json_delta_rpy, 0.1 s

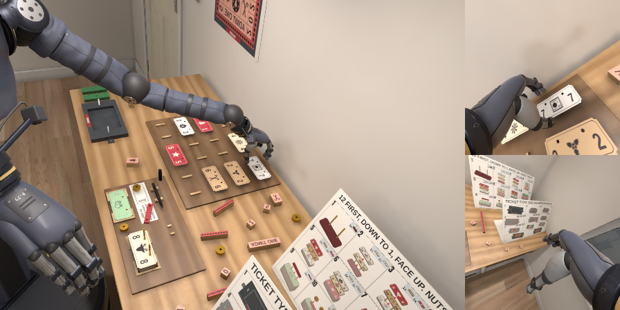R 572 -214 407, 0 0 -100, 100 0 0, 96, tips 15 -12 123, 21 106 124, 4 106 125, -13 107 122, -28 104 102. L 643 562 51, 2 2 -100, -67 -74 -3, 60, tips 15 -9 124, 24 -84 125, 6 -85 125, -10 -40 66, -22 -39 60. Base. Camera 880 -425 882, -24 73 -64, 92 39 10

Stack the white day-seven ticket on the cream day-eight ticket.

{"left": {"position": {"x": 0.4, "y": 0.1, "z": -7.2}, "grip": 0.63}}
